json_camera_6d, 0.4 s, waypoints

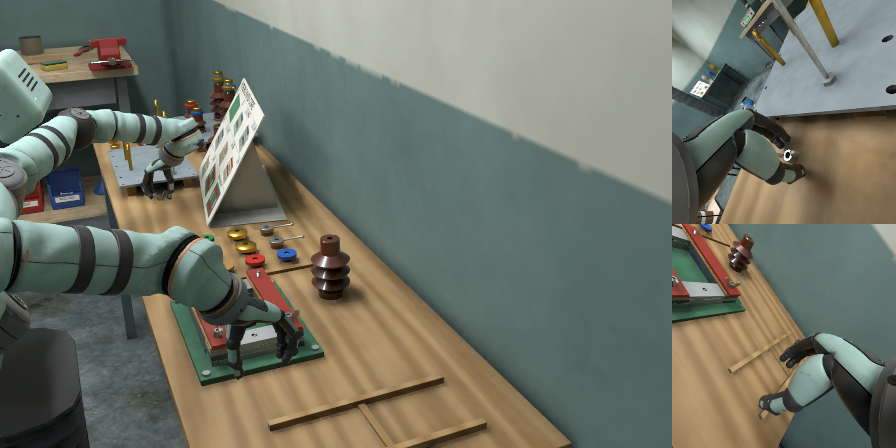R -98 180 944, 2 92 40, 80 -25 54, 53, tips 12 7 104, 18 72 105, 3 72 105. L -462 -78 1898, 2 92 40, 95 11 -30, 35, tips 13 -15 105, 17 -63 105, 3 -63 105. Base. Camera 1493, -2 -92 -40
{"right": {"position": [-0.098, 0.180, 0.944], "rotation": [-0.599, -0.313, 0.737, 0.800, -0.251, 0.544], "gripper": 0.053, "thumb": [0.012, 0.007, 0.104], "index": [0.018, 0.072, 0.105], "middle": [0.003, 0.072, 0.105]}, "left": {"position": [-0.462, -0.078, 1.898], "rotation": [0.319, -0.384, 0.867, 0.948, 0.113, -0.298], "gripper": 0.035, "thumb": [0.013, -0.015, 0.105], "index": [0.017, -0.063, 0.105], "middle": [0.003, -0.063, 0.105]}, "base": [0.000, 0.000, 0.000]}

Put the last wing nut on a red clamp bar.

{"right": {"position": [-0.098, 0.180, 0.944], "rotation": [-0.599, -0.313, 0.737, 0.800, -0.251, 0.544], "gripper": 0.053, "thumb": [0.013, 0.007, 0.104], "index": [0.018, 0.072, 0.105], "middle": [0.003, 0.072, 0.105]}, "left": {"position": [-0.462, -0.078, 1.898], "rotation": [0.319, -0.383, 0.867, 0.948, 0.114, -0.299], "gripper": 0.026, "thumb": [0.013, -0.020, 0.105], "index": [0.017, -0.058, 0.105], "middle": [0.003, -0.058, 0.105]}, "base": [0.000, 0.000, 0.000]}
